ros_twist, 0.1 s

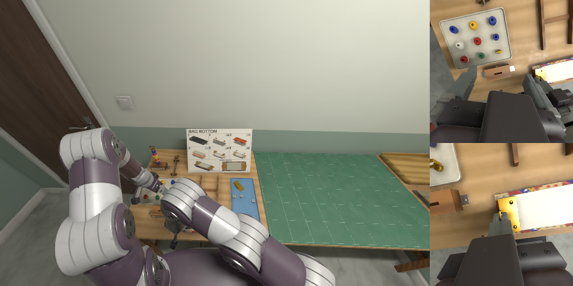R 320 163 52, 35 1 -94, 0 -100 -1, 4. L 416 296 189, 23 -10 -97, -38 -92 1, 94. Base. Camera 24 6 887, 72 2 -69, 3 -100 0

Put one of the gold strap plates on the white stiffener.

right_twist: {linear: {x: 0.001, y: 0.000, z: -0.004}, angular: {x: 0.00, y: 0.00, z: 0.00}}
right_gripper: {position: 0.000}
left_twist: {linear: {x: 0.000, y: 0.000, z: 0.000}, angular: {x: 0.00, y: 0.00, z: 0.00}}
left_gripper: {position: 0.094}
cmd_vel: {linear: {x: 0.000, y: 0.000}, angular: {z: 0.00}}
